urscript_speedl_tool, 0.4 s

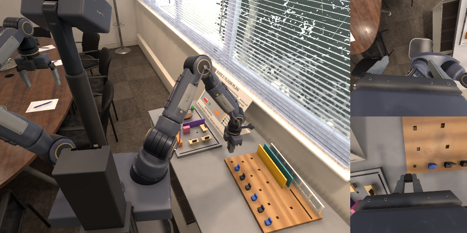R 277 857 808, 0 100 0, 24 0 -97, 20. L -558 444 804, 0 100 0, 100 0 8, 110. Base. Camera 958, -1 62 79, 100 2 0

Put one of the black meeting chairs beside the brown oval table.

speedl(in_tool([-0.087, -0.240, -0.042, 0.00, 0.01, -0.81]), a=5) # right
rq_move(254) # right
speedl(in_tool([0.001, -0.001, 0.000, 0.00, 0.00, 0.00]), a=5) # left
rq_move(0) # left
set_base([0.000, 0.000, 0.000])
